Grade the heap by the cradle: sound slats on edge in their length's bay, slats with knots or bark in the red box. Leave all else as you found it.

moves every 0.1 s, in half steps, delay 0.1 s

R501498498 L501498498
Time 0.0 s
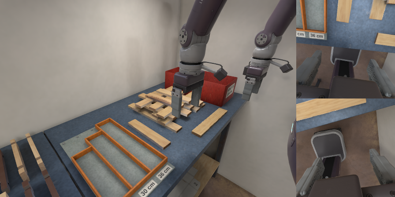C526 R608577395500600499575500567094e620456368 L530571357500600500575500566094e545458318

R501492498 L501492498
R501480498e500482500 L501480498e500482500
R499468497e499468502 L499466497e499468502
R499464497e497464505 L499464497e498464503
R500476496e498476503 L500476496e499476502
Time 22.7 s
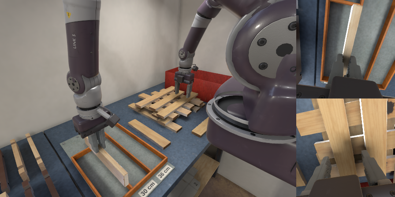C526 R546597442500600500426500568063e568480413 L458594338500600501570500571013e480471326

hold
R504502498 L501500503
R508506496 L501502506
R508514496 L501508506501500498500
R508522496 L502516504
R505532496 L502532504
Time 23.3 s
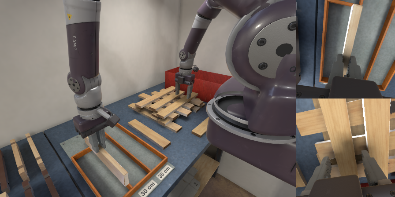C526 R547599441500600500426500568063e568481413 L458595339500600501570499571013e479472327

R503538499 L503542502
R502534501 L503544499
R503524499 L503536499
R501510498 L504524498
R502502497 L503514499
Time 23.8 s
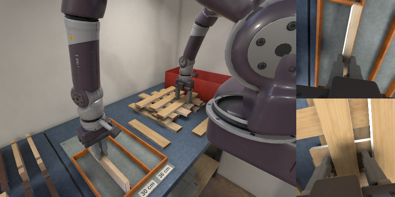C526 R547607441500600500427500568063e567487416 L458605339501600501570499571013e476481329

hold
hold
hold
R500498500500500500460 L501500498502500501515
R501498498500500500460
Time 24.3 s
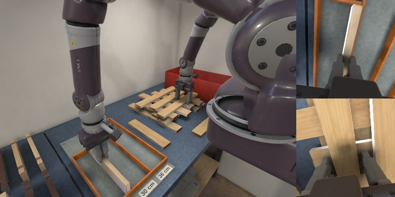C526 R547608441500600500427500568063e567488416 L458607339501600501570499571013e475483329

R503498499500500500460
R503498499500500500490
R503492499500500500490
R501482498500500500490 L503496499
R501464498 L501488498
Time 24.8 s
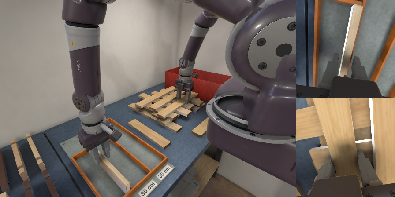C526 R547607441500600500426500568046e567488416 L458607339500600501570499571028e475483329

R502444494498502499500 L501476498
R499436483495510497500 L501464498
R497446465492522495500 L503456499
R494462448488532490500 L509452504501502498500
R492478432482542488500 L519452510506502494500
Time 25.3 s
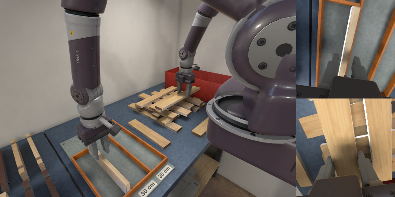C526 R547595438502600498432503573046e568478411 L458601339500600502570499571028e477477328

R490488424477548487500 L538456518510500488500
R488492420476550489500 L558460528515500484500
R488490420475548491500e490502493 L571462537520500480500e521470497
R487490417476550494500e493500488 L576462540523500477500
R484490418474550495500e498500489 L578462542523500477500e513490494
